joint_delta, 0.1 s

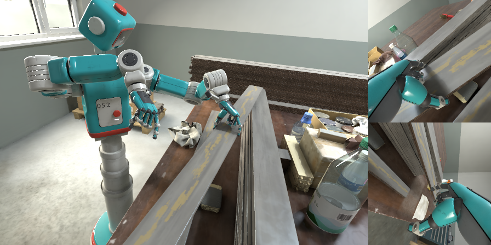R joints 119 7 -92 79 -111 84 -142, 426 24 283, 22 -38 -90, 89 45 3, 47, tips 10 -8 80, 11 70 80, 4 29 49, -7 26 42, -15 27 38. L joints 62 57 -26 94 55 -85 58, 435 280 229, 23 -36 -90, -83 -56 1, 42, tips 9 3 81, 10 -70 80, 5 -29 42, -7 -29 37, -15 -28 33. Torso joints 341. Camera 821 -93 534, -76 44 -48, 47 88 6

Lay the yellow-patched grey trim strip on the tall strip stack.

R500500500500500500500499t500500500i500500500m500500499r500500501l501499501 L559458477379457518457485t500480498i502532499m500500500r500500500l500500500
